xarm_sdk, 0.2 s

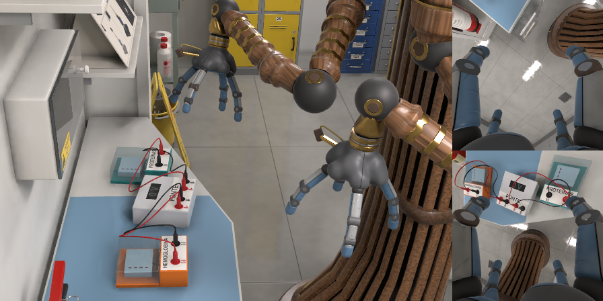R 521 -194 261, 26 27 -93, -65 -66 -37, 195, tips 0 -109 178, 110 0 179, 0 109 179, -110 0 179. L 372 455 317, 9 -5 -99, -31 -95 2, 195, tips 0 110 179, 110 0 179, 0 -110 179, -110 0 179. Base. Camera 911 1438 1127, -23 -82 -52, -97 25 3
right.set_servo_cartesian([520.9, -194.2, 261.0, -158.0, 0.5, -44.3])
right.set_gripper_position(850)
right.move_thumb(0.0, -109.3, 178.4)
right.move_index(109.7, 0.2, 178.7)
right.move_middle(-0.2, 109.3, 178.7)
right.move_ring(-110.0, -0.1, 178.7)
left.set_servo_cartesian([371.9, 455.4, 317.3, 178.6, -5.7, -18.0])
left.set_gripper_position(850)
left.move_thumb(0.0, 109.8, 178.8)
left.move_index(109.9, 0.0, 178.8)
left.move_middle(0.0, -109.8, 178.8)
left.move_ring(-109.8, 0.0, 178.8)
base.move(0.0, 0.0, 0.0)

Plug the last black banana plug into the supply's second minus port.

finish()
